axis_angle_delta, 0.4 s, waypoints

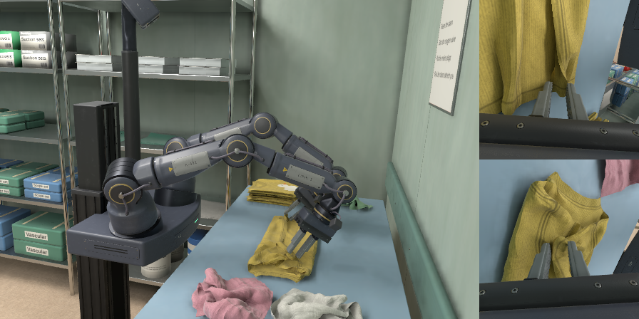R 553 -111 884, -51 -19 -84, -73 -40 55, 24. L 490 207 868, -69 1 -72, -72 1 69, 20. Base. Camera 664 -1173 1409, -25 94 -24, 96 27 3

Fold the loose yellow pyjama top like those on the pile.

right position: 2.3 1.5 4.4; rotation: 0.58 -0.74 0.33 8.4; gripper: 2.8
left position: 2.9 0.4 4.5; rotation: 0.12 -0.87 0.48 9.4; gripper: 2.4
base: 0.0 0.0 0.0
